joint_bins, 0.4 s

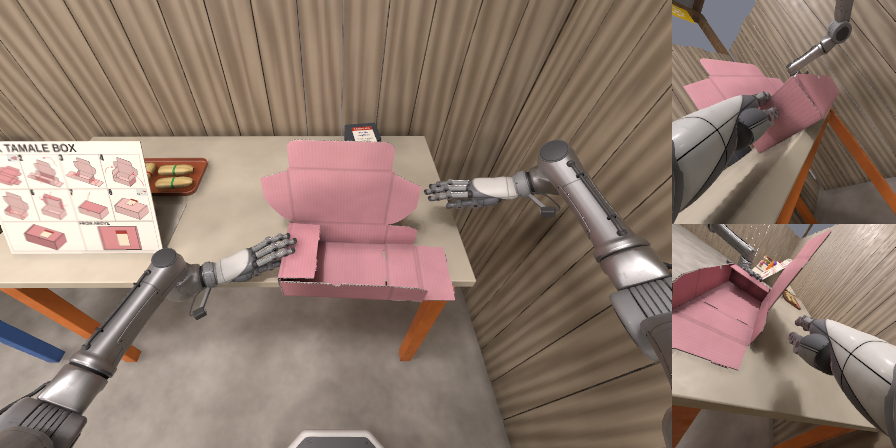R joints 36 44 -16 70 98 -78 -69, 681 -339 865, 7 27 -96, 26 93 28, 40, tips 30 104 101, 29 155 105, 5 166 110, -19 156 105. L joints 9 33 -16 88 118 -55 -88, 552 164 775, 26 -69 -68, -24 64 -73, 39, tips 31 -105 101, 29 -155 104, 5 -166 110, -19 -155 104. Torso joints 763. Base. Head 0 49. Camera 132 0 1459, 66 0 -75, 1 -100 0

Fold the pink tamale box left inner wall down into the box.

128 128 128 128 128 128 128 97 128 128 128 128 128 128 128 128 128 128 128 128 128 128 128 128 128 128 128 63 128 128 128 128 128 128 128 128 128 128 128 129 128 128 128 128 128 128
